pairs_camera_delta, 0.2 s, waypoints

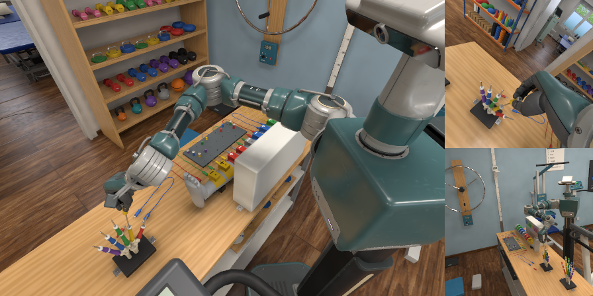R -280 165 632, -12 79 60, -90 -35 28, 3, tips 15 38 124, 21 55 125, 4 58 126, -13 50 122, -27 53 109. Base. Camera 1577, -1 -73 -68

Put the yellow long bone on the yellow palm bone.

position x=+0 y=+0 z=+1 grip=-3 thumb thumb_x=-1 thumb_y=+11 thumb_z=-4 index index_x=-1 index_y=-3 index_z=-1 middle middle_x=+1 middle_y=-8 middle_z=-4 ring ring_x=+0 ring_y=+0 ring_z=+0 little little_x=+0 little_y=+0 little_z=+0 | base forward=+0 left=+0 turn_left=+0.0
